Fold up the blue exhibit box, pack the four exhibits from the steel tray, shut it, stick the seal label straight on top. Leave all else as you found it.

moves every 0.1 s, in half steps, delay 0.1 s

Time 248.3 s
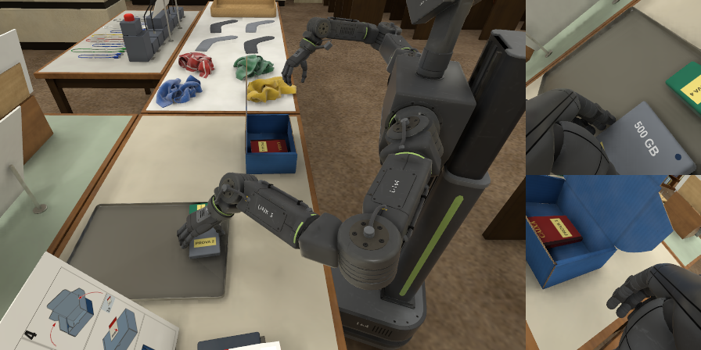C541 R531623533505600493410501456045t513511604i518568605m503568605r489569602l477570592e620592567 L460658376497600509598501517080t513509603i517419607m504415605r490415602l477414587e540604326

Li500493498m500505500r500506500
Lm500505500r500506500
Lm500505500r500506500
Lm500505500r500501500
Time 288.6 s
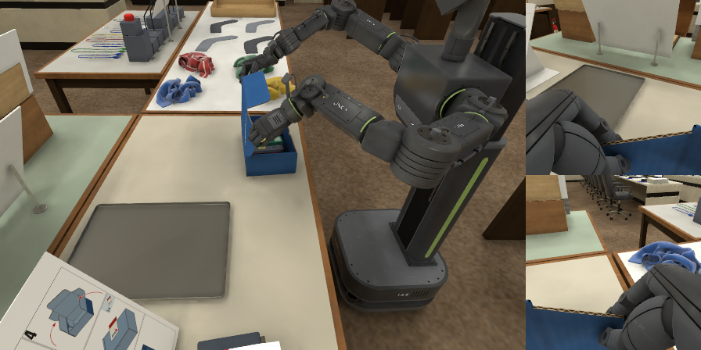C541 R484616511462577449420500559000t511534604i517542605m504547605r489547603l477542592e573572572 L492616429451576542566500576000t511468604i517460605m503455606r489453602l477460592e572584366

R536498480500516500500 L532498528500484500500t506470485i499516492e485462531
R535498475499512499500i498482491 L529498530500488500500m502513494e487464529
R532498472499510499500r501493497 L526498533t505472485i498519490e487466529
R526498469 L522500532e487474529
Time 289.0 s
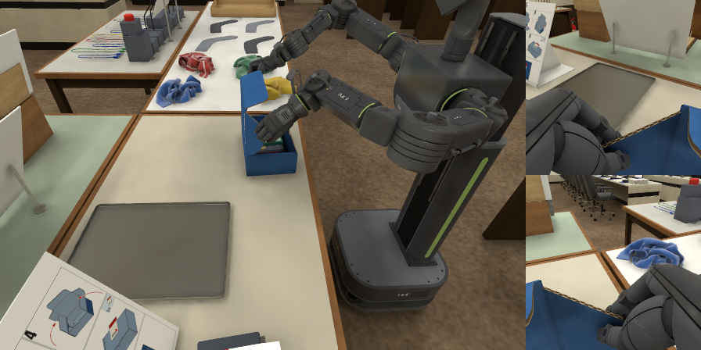C541 R489615508457576452425500566000t514534604i518544606m503545604r490543602l477541592e573571571 L496615434448576538559500581000t513467604i518458605m501458605r489458601l477460592e570579370

R523498469i497480490m501494497r500497499 L519500532500498497500e488474528
R518498475 L514500523t503471484i497520489m502507496e491482522
Ri497478489r499501501
Rt502528484m500496498r500499500
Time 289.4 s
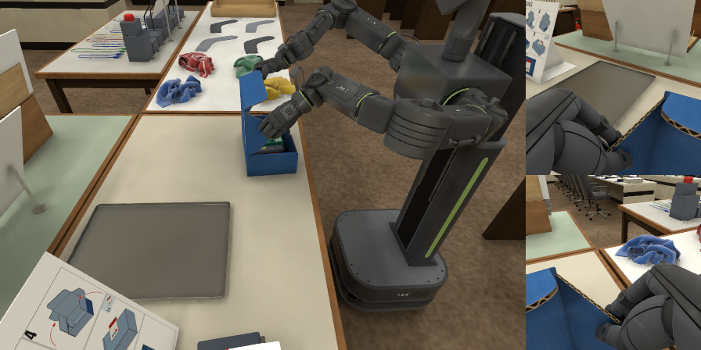C541 R491615505456576452426500567000t515534604i518545606m504543604r490540601l477541592e572570570 L498615437447577537558500582000t516468604i518457606m502460604r490460600l477460592e569575373

Lt500471484i497520490m502505497
hold
R502500496
R503500494500494500500t500515493i499488495m500499499 L504500507500506500500t499484494i498511496m500503499
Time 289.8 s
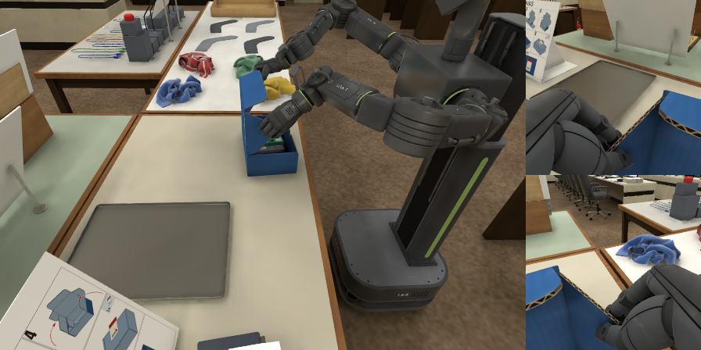C541 R491615505456576452426500567000t515535604i518545606m503543604r490539601l477541592e572570570 L499615437447577537558500582000t516467604i518456606m503460604r490460600l477460592e569575373

R504502490500488500500t500499500i500499500m501500500 L507502510500510500500t500501500i500501500m499501500e501496499
R507502485500482500500i500501500m500501500r500502500l500501500 L510504516500514500500i500499500m499500500r500499500l500499500e504490499
R512502478500480500500t500499500i500502500m500502500r500503500l500502500 L512504522501518499500t500502500i501498500m500499499r500498500l500498500e504484502
R516502473500480497500t500499500i500503500m500503500r500504500l500503500 L512502527501520499500t499501499i501498499m500497499r500497500l500497500e504484504
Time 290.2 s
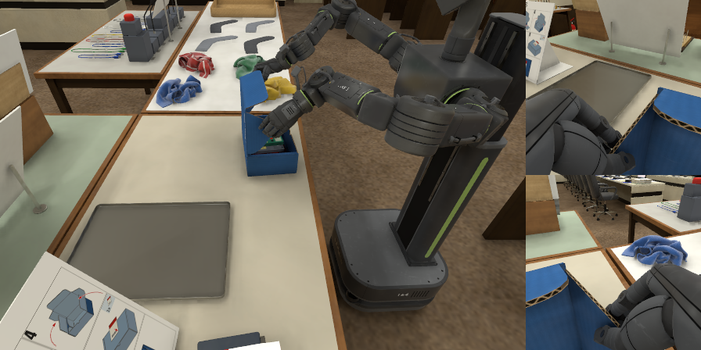C541 R492616503460576449421499562002t515531605i518547607m503544604r490540601l477542592e573570571 L500615439449576540562500578001t517470605i518454607m502459604r490459600l477459592e569574373

R518502469500480497500t500499499i500503499m500504500r500504500l500504500 L512502533500520497500t499502499i501496500r500496500l500496500e500482511
R515502466499482499500t498493499i500510498m500509501r500512501l500512500 L509502536499520499500t497506500i500491499m499491501r500493501l499489501e498482513
R512502464500484500500t497486499i500512497m500514501r500515501l499515500 L506502538499518499500t496512499i500486497m499484501r499485502l499483500e495482518
R509502463500486500500t496482499i500514495m500513501r499517501l500517500 L502502537500516500500t495516499i500483495m500483502r499483502l500482500e494486520
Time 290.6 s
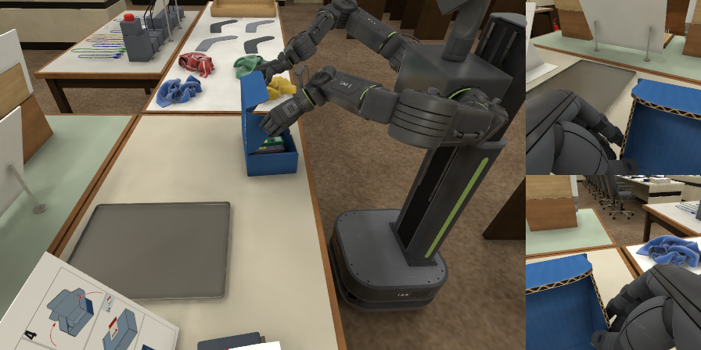C541 R495616498465576446416500554018t514524604i517557606m503553604r490551601l477553592e573570571 L501616444454577544570500572018t515478605i518444607m501451604r490451601l476449592e569570375

R508500465500488500500t498489500i500513496m500509501 L499500534501512499500t497512499i500484494m501489500
R505500468t499497501r500507501l500507500 L499500531t499503500i499489496m502493500r500493500l501493500
R501498472 L498500527t500497501i500495499l500497500
R499498479t500503500i501496500m500501500r500501500 L497500520t500495501
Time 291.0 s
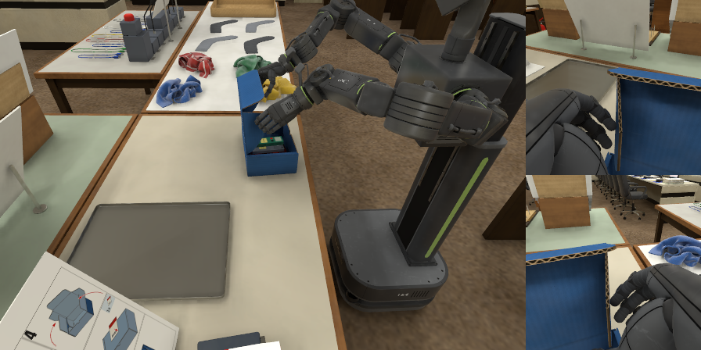C541 R496616493468576444413500550040t512514605i517572602m503562605r490563602l477564592e571570568 L501616450456577547573500568042t512487604i517426601m503438605r489438602l477436592e568569378

R500498486500498500500i501495501 L498500513500502500500i501505502
Ri501493502 Lt500498500i501509502
Ri501491502 Li501510503
Ri501491502 Li501509502
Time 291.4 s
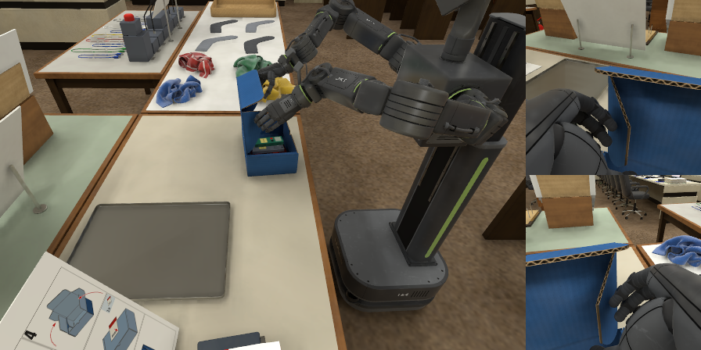C541 R496616491468576444413500549036t512516604i517568603m503562605r489563602l477565592e570570567 L500616451457577547573500568037t512484605i517431604m503437605r489437602l477435592e567569379

Ri501492502 Li501508502
Li500507501
Ri500496501
Li500504500
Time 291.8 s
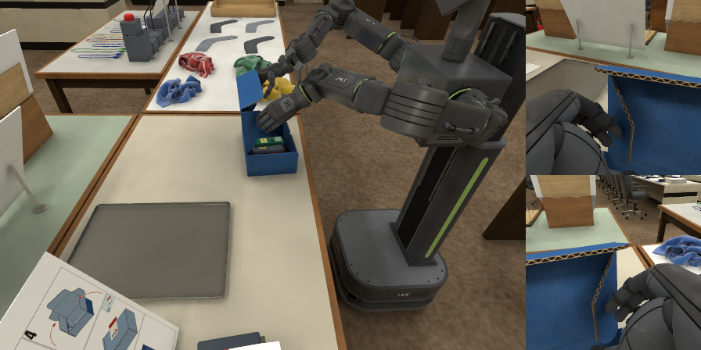C541 R496616491468576444413500549033t512517604i518561606m503562605r489563602l477565592e570570567 L500616451457577547573500568033t512484605i517439606m503437605r489437602l477435592e567569379

Rt500497500i500501500m500503500r500503500l500503500 L500498500t500503500i501500500m500498501r501497500l500497500
R496498490t500491500i501509500m500509500r500509500l500509500 L494496506t500508500i501492500m500492501r501491500l500492500
R492496480t500486500i501517499m500514500r500513500l501511499 L488494511t500514500i501483499m500487500r500487500l501490500
R491496479500498500500t500484500i501522499m500515500r500515500l501511498 L487496515500502500500t500516500i500478499m500484500r500485500l501489498
R496496484501492499500i500520498 L494498508500506500500i500480498r500489500
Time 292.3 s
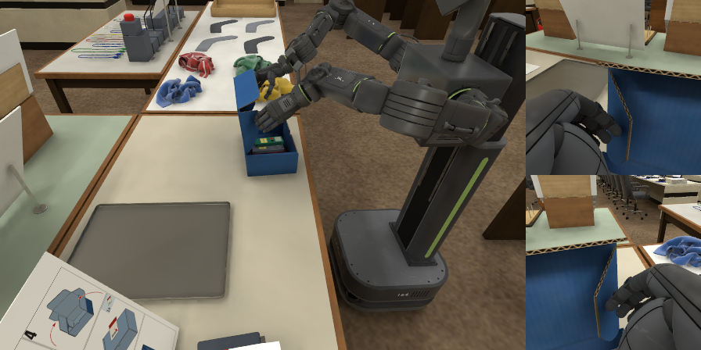C541 R495616490468576444413500549053t512507604i518572606m503573605r489573602l477574592e569570565 L499616452457577547574500568052t512493605i518428606m503428606r490427602l477426592e566569380

R517498520503476497500i500514498l499506498e523500527 L522498482496522498500i500486498m500494500l499494498
R536498555506460497500 L546498453494540497500
R535498574509454497500i500502499 L551498435493548496500e566508401
R524498574509454497500i500499500 L538500430493548496500i500501500e567512408
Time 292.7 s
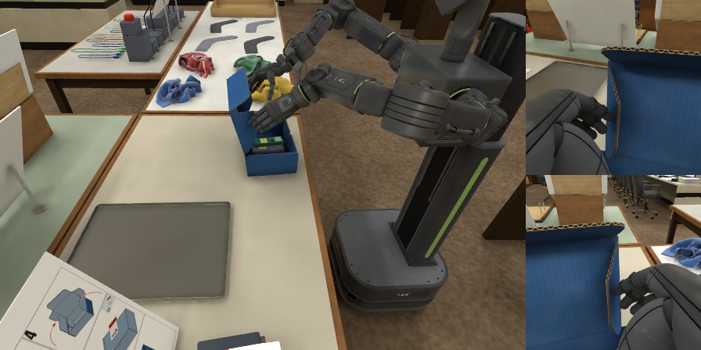C541 R497616493477578442407500537074t512498604i518589604m503580605r489581602l477581589e575571573 L502616449464578551582500558074t512502605i518411604m503419606r490419602l477419589e572570371

R507500568509456497500i500497501 L523500431492544494500i500503501
R494500564510456499500i500495501 L511502434490544496500i500505501
R476498559513448499500i500493501 L492500439487552495500i500506501
R455494548517438500500i500494501 L467496443486562497500i500506501
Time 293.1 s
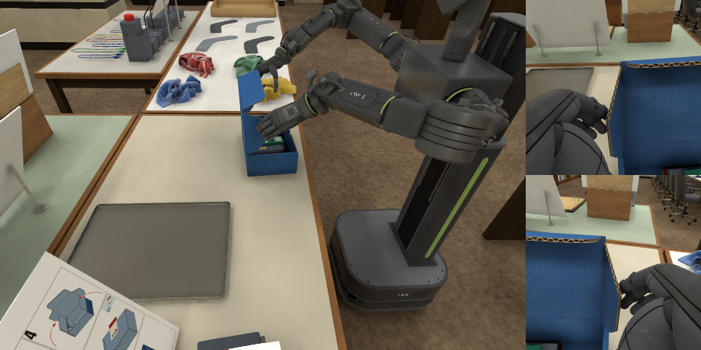C541 R499616504493582443401500513073t512498604i518585604m503580605r489581602l476582589e580573579 L507616439480582554594500535072t512502605i518415604m503419606r490419602l476419589e581572360

R427488534520430500500 L436488450482568495500
R412484518521428502500 L416482458480570497500
R424484501520436503500 L423480477479564498500
R446486490518446505500 L444484493482554501500
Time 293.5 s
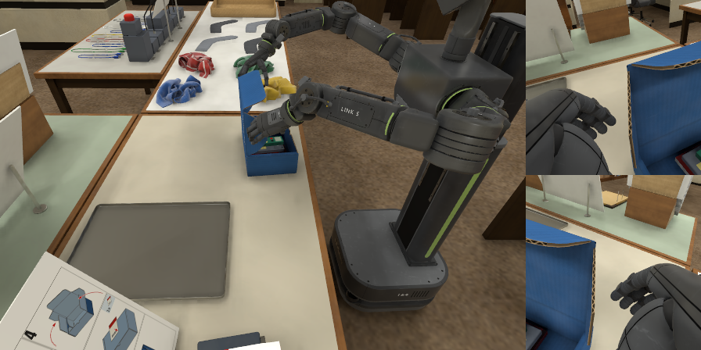C541 R488615510513588454403502476070t512498604i518581605m503580605r489581602l476582589e569579570 L497615430502588548600498500070t512502605i517419605m503419606r490419602l476419589e578575362

R466488485517456506500 L466488505482546501500
R476490481518458507500 L474490511482542504500
R478492471522452509500 L474492522479548504500
R480494464524446510500 L471494530474554505500
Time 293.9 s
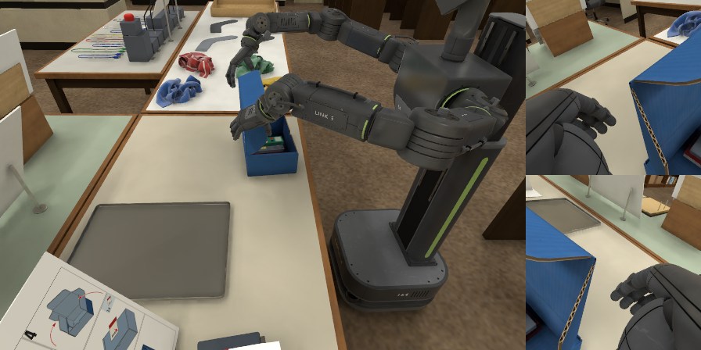C541 R481613508522593469414503448070t512498604i518581605m503580605r489581602l476582589e561580559 L490613431514593535595496470070t512502605i517420605m503419606r490419602l476419589e570577369

R487496469518458507500 L480496528482544504500
hold
R502498493506490503500
hold
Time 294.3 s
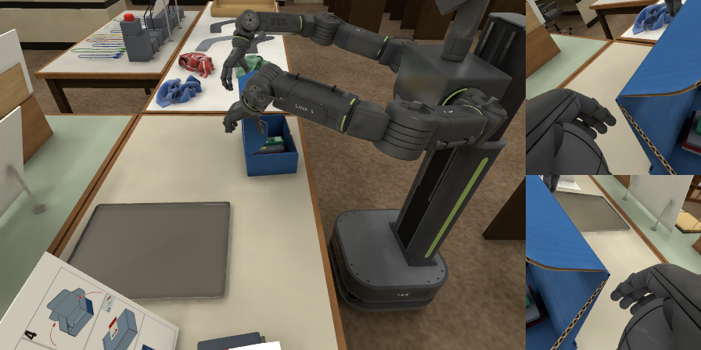C541 R479613505524595481425505434070t512498604i518581605m503580605r489581602l476582589e556580550 L487613434519595524588494453070t512502605i517420605m503419606r490419602l476419589e565578376

L503498500499500501500
hold
R507500485501494501500e495494486 L501500516496508501500e493494518
R515500461507480504500 L503500541491520503500e481492541
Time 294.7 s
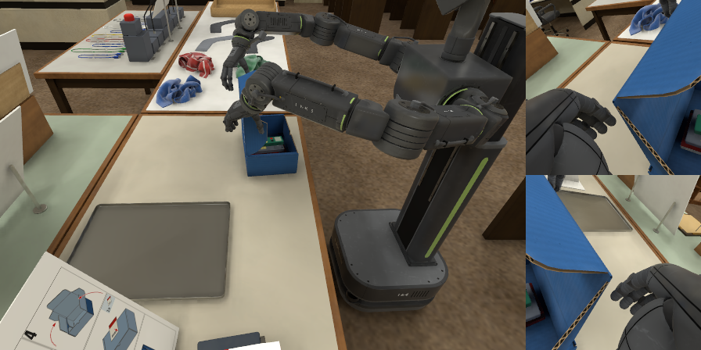C541 R479613504523596482426505433070t512498604i518581605m503580605r489581602l476582589e556580550 L487613434519595523588495452070t512502605i517420605m503419606r490419602l476419589e565578377

R524500444510476504500 L507500560489526503500
R527500444508480503500 L513498560491520503500
R525498451 L514498553
R522498457501496501500 L513498546
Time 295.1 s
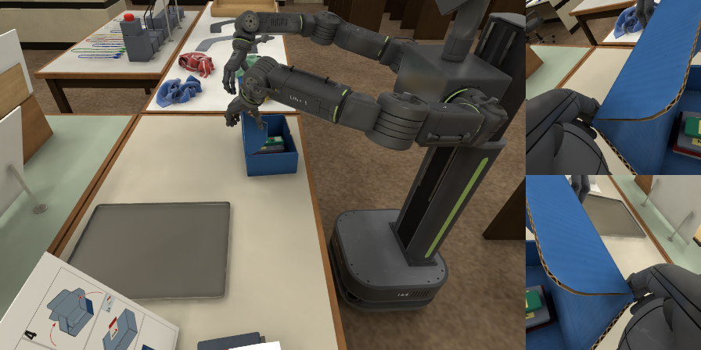C541 R482613497523597489434507426071t512498604i518581605m503580605r489581602l476582589e555578547 L488613442520597516582493443070t512502604i517420605m503419606r490419602l476419589e562576383

R525500465499500501500 L516500537501502501500
R532504478496500504500t501501501 L526504527504500504500t501499500
R540512492493500507500t502501501 L538510516505500509500
R548518501493500510500 L548518510504500513500t502498500
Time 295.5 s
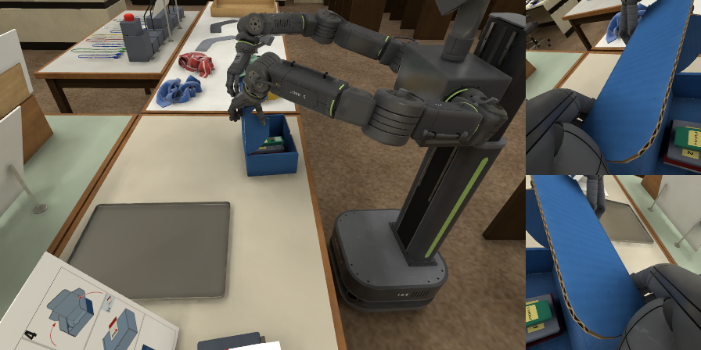C541 R486614492522597488434506425071t511497604i518581605m503580605r489581602l476582589e557578551 L491614448519597517581494442071t511503604i517420605m503419606r490419602l476419589e563576382

R552524505491502514500 L552524505504498516500
R555530508491504517500t502503500e542508573 L555530503505496517500t503498500e532496447
R555536508488506520500e545510573 L554536501508494520500t503499501e534496448
R552540508485506519500 L552540500509494521500
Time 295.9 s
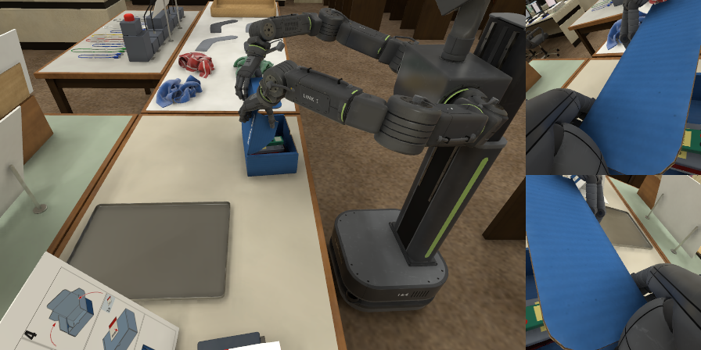C541 R493618493513598483433497426071t512498604i518581605m503580605r489581602l476582589e563579563 L498618449509598519582503443070t512502604i517418605m503419606r490419602l476419589e568575374

R549544508485506519500 L550544500509494521500
R544548508488508517500t502501501 L544548500508492520500i501502501
R535548508488510517500i500497501 L538548499507490519500i501503501
R530546508490510515500 L533548499508492517500t501498500
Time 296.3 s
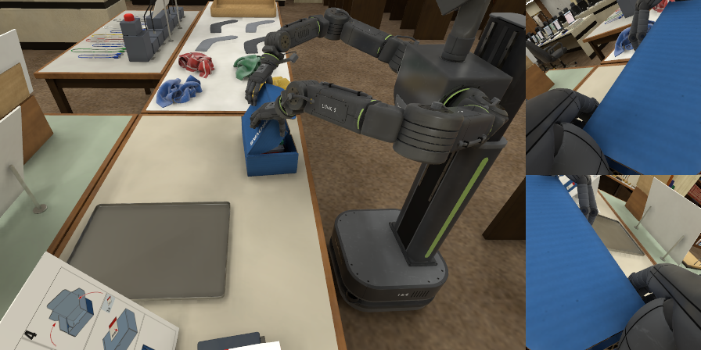C541 R500625494502597476431484430071t513498605i518583605m503580605r489581602l476582589e570582573 L505625449496597524583516447071t513502605i518417605m503419606r490419602l476419589e573576367

R524536505490506512500i500495501 L525538501507494513500t500497501i500504501r500504500l500503501
R516524502 L516526499t500493501i499507501m500502500r500505500l500504502
R506514500t500503500i500495501m500499500r500496500l501496502 Lr500505500
Rt500507501i500493502m500497500r500495500 Li499509502
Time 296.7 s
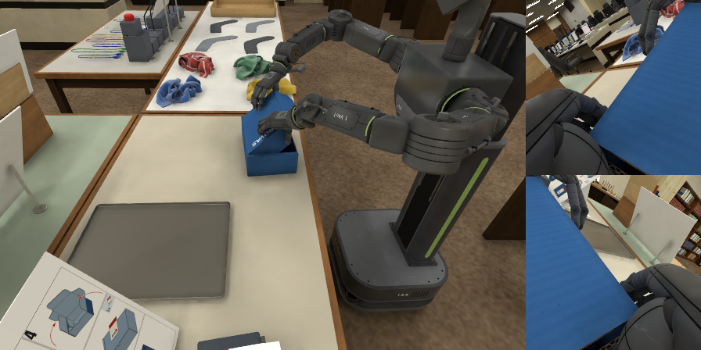C541 R503630495493595471430475433072t513498605i518584605m503581605r489581602l476582589e573584576 L509630449487595527583525451070t512500605i518416605m503419605r490423602l476422591e575579364

L500506500t501497500
Ri500493501
Rt501504500 Li499509501
Ri500492501m500497500 Li499507501m500502500
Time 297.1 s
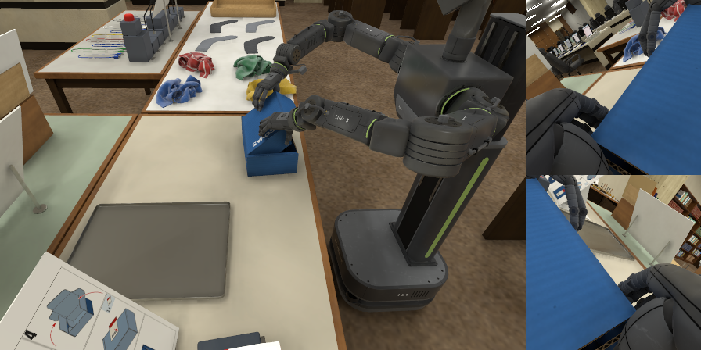C541 R504630495493595470430474433068t512501605i518584605m503580605r489576602l477578591e574585577 L509630449487595528583526451068t512499605i518416605m503420605r490424602l476423591e575579364

Ri500493501 L500498497t502497501
R499504499504492496500t501502500i499494501m500498500 L506468489t502498501e511476497
R499504499506484494500t501500500i499495501m500499500 L513434482499498499500t502499500i500506501m500501500e526458489
R499504501509478492500t501499500i499496501 L522404485499492501500i500505501
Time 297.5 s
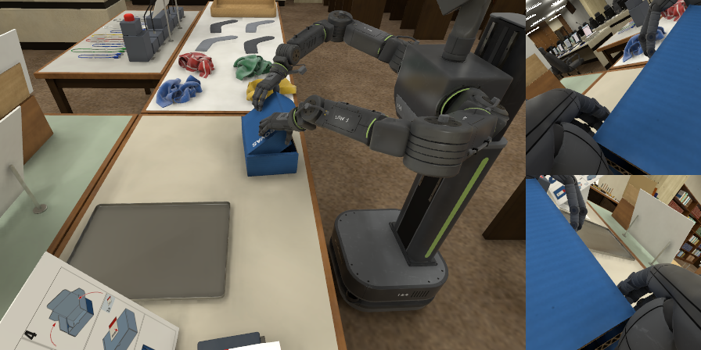C541 R503630495494595470431475432067t513502605i518583605m503579605r489576602l477578591e573586576 L509628448488595527584525451065t513498606i517420606m503421605r490424602l476423591e576577363

R500506500510476490500t501498500i500497501 L527398496497484506500t499504499i501498500m500498500r500495500l500496498
R501506501510480490500t501498500m500500501 L531420523491466508500t499505499
R501504501509486492500t501498500 L526450539490460510500t499504499
Ri500498500m500501500 L518476536494468508500l500499500
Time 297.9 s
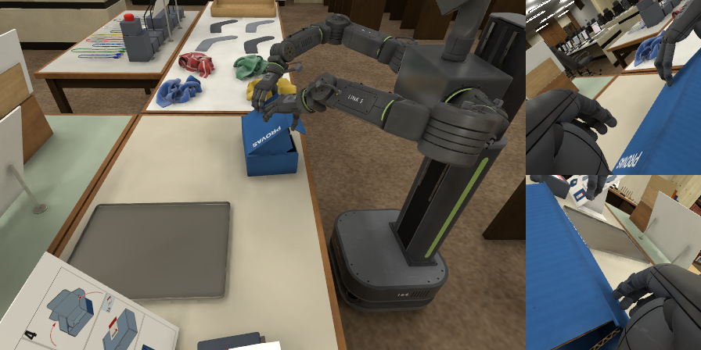C541 R503631495502597474439480423070t513499605i517583605m503580605r489576602l477578591e571587574 L513614448482596523588526460069t513501605i518420606m503419605r490420602l477420589e578569365

Rt499499500r500504500l499502499 Ll501501501
Rt499500500i501497501r500505500l499504498 Ll500501500
Ri501496501 Ll500499500
Ri501495501l500502500
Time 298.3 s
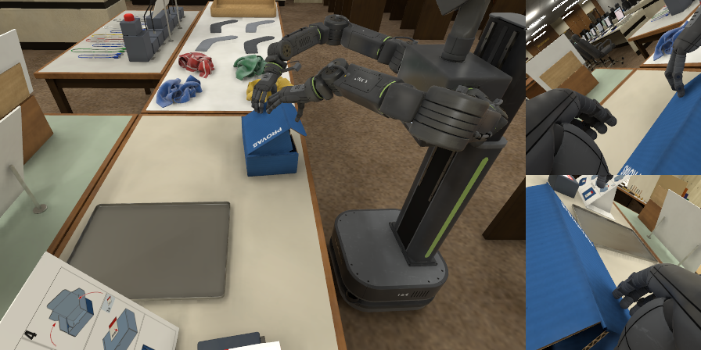C541 R503631495503597475440482422072t513498605i517583605m503581605r489580602l477580590e570587574 L514612452477595519591528469070t513502604i518420606m503419605r490419602l477420590e577567367

Rl501499501
R503498500500500500500i500495501l501499500
Ri500495501l500501500
Ri500494501
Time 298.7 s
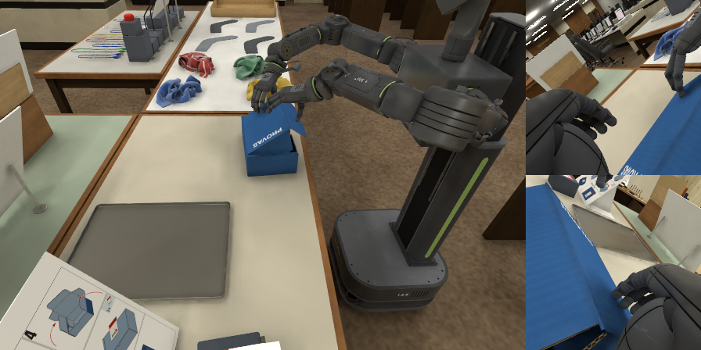C541 R503631495503597475440482422071t513498605i518582605m503581605r489581602l477580590e570587574 L514612452477595519591528469070t513502604i518420606m503419605r490419602l477418589e577567367

Rl500501500
hold
R501500499i501494501 L503498503500498500500
R501500499504498499500 L504494507499494501500
R501502499506498497500 L509494524494482506500
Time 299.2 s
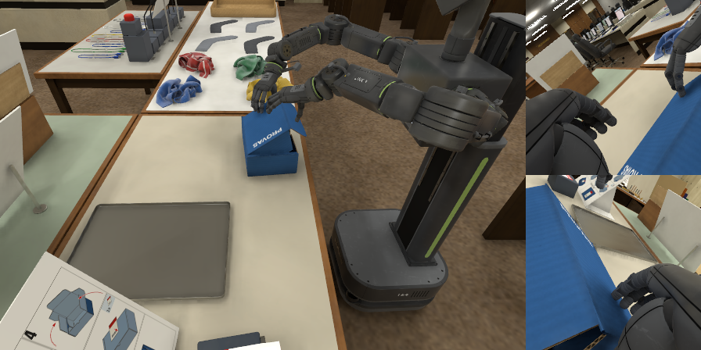C541 R503631495504597476440483422071t513498605i518581605m503581605r489581602l477581589e570587574 L514612452477595519591528470070t513502604i518420606m503419605r490419602l477418589e576567368

R501502499507498496500i500494501 L514494547491462511500
R504502499 L520498570488446514500e446450620
L522502584488438517500e451428666
L519516578488444517500e465428672
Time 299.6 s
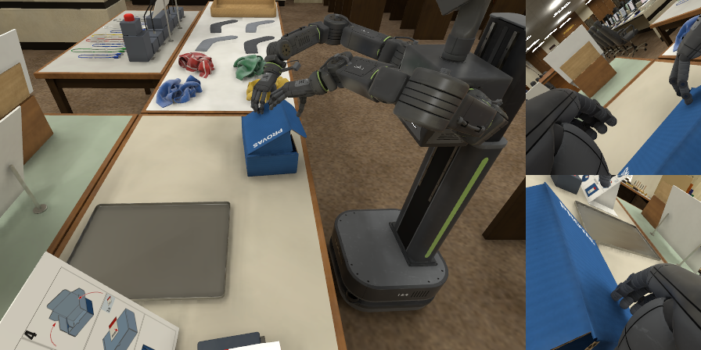C541 R503631495505597478440486421070t513498605i518580605m503581605r489581602l477581589e569587573 L516611461468595507594532491070t513502604i518420606m503419605r490419602l477418589e569560383

L512536553493460513500e481448640
L502544526e489474590
L500534506
L500518500499498501500
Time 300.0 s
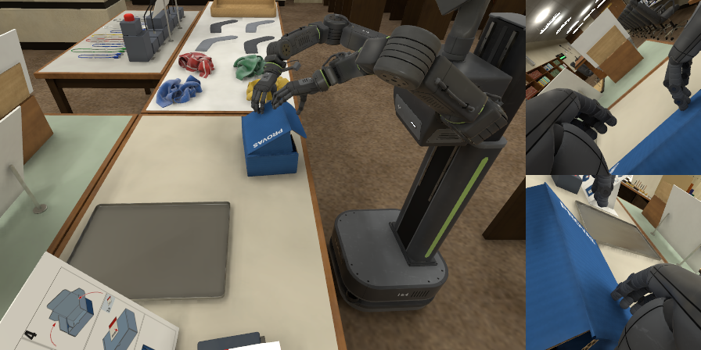C541 R503631495505597478440486421070t513498605i518581605m503581605r489581602l477581589e569586573 L516617467463593498593537506070t513502604i518420606m503419605r490419602l477418589e567553401

Ri500494500
hold
hold
Ri500495501 L503518497e498500510
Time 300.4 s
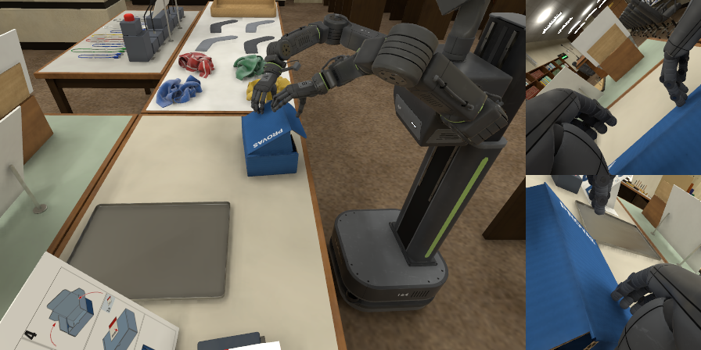C541 R503631495505597478440486421070t513498605i518580605m503581605r489581602l477581589e569586573 L516618467463593498593537506070t513502604i518420606m503419605r490419602l477418589e567553402

L504536499e493508515
L501540499e490512515
L496532498
L489520497
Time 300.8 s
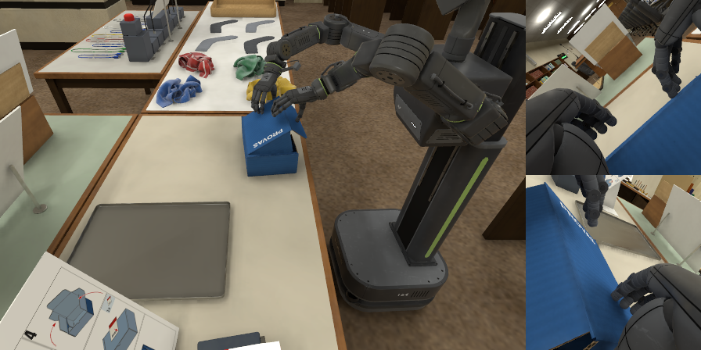C541 R503631495505597478440486421070t513498605i518580605m503581605r489581602l477581589e569586573 L516623467463593498593537506070t513503604i518420606m503419605r490419602l477418589e566554404

L486514497
L485512495t500499501
Ri500497501 L485510495t500498501
L485510495t500497501
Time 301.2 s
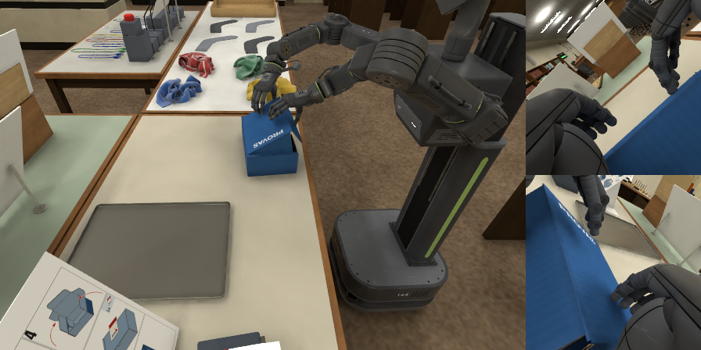C541 R503631495505598478440486421069t513498605i518579606m503581605r489581602l477581589e569586573 L514626467463593498593537506072t513504604i518420606m503419605r490419602l477418589e564556404

L483510497
Ri500498500 L483510497t500496501
R501500499 L486512497t500495501
Ri500499500 L492514497
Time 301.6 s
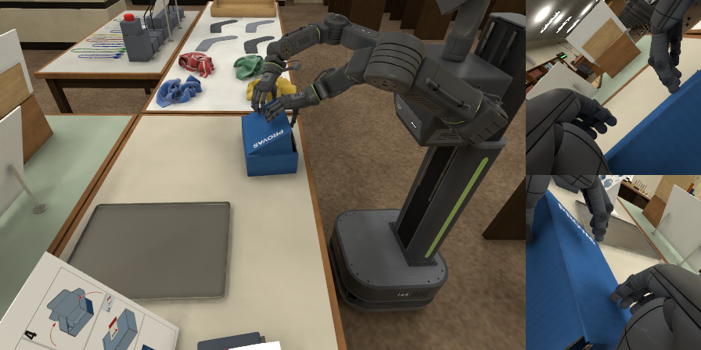C541 R503631495505598478440486421069t513498605i518579606m503581605r489581602l477581589e569586573 L511627467463593498593537506072t513504604i518420606m503419605r490419602l477418589e563558404

L497518497503500497500t500494501
L497524497509502480500e495514486
Ri500500499 L494528497516504462500e496518470
L502526496516504465500t500494500
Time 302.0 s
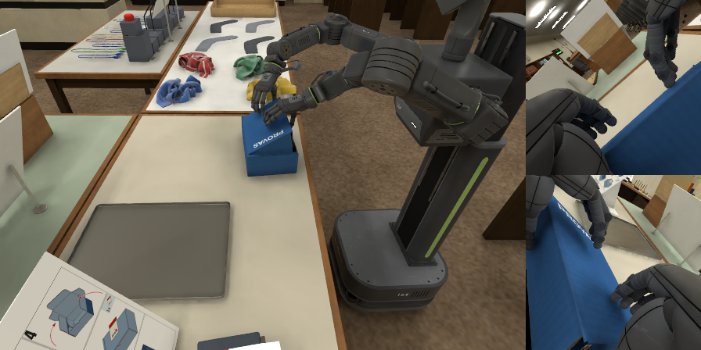C541 R503631495506598479440486421069t513498605i518579606m503581605r489581602l477581589e569587573 L511631467471596501596529506071t513503605i518420606m503419605r490419602l477418589e563560402

Ri500501500 L511520497
L521514499506502486500
Ri500501500 L525514501502500484500i500501500m500502500
Ri500501500 L523516503501500477500i499503500m500504500
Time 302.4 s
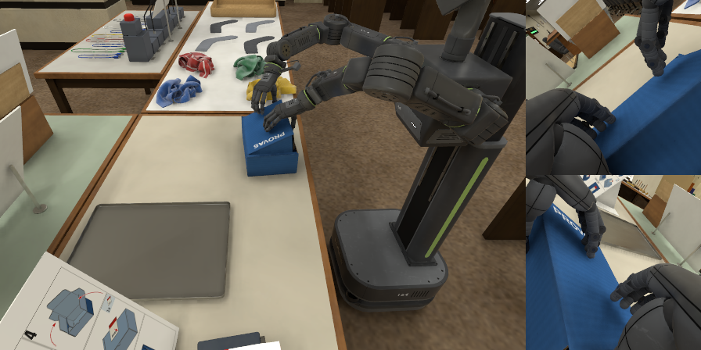C541 R503631495506598479440486421070t513498605i518580605m503581605r489581602l477581589e569587573 L513634467482598506598517506072t513500604i518417605m503415605r490418602l477418589e562561399

L518518502501500472500
L511518500504500469500t500501500i499504500m500506500
L506518500504500469500t500504500i500503500m500507501
L501516499502500470500i500501500m500507501
